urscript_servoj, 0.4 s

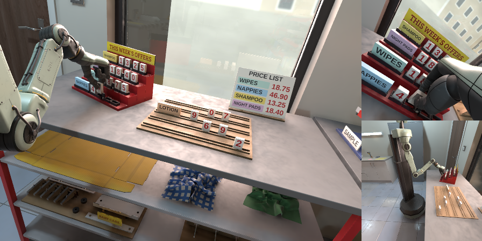R joints -58 5 124 -29 -87 30, 428 381 926, 21 7 -98, 92 31 22, 0, tips 19 42 149, 22 69 150, 8 54 78, -13 50 69. Torso joints 624. Base. Camera 173 -541 1269, 55 70 -46, 82 -56 14
servoj([-1.0112, 0.0887, 2.1649, -0.5038, -1.5183, 0.5170])
rq_move(255)
set_thumb([0.019, 0.042, 0.149])
set_index([0.022, 0.069, 0.150])
set_middle([0.008, 0.054, 0.078])
set_ring([-0.013, 0.050, 0.069])
set_torso([0.624])
set_base([0.000, 0.000, 0.0000])

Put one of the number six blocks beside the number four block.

servoj([-1.0097, 0.0616, 2.1292, -0.5009, -1.4643, 0.5485])
set_thumb([0.020, 0.050, 0.147])
set_index([0.022, 0.064, 0.148])
set_middle([0.008, 0.054, 0.077])
set_base([0.000, 0.000, 0.0002])
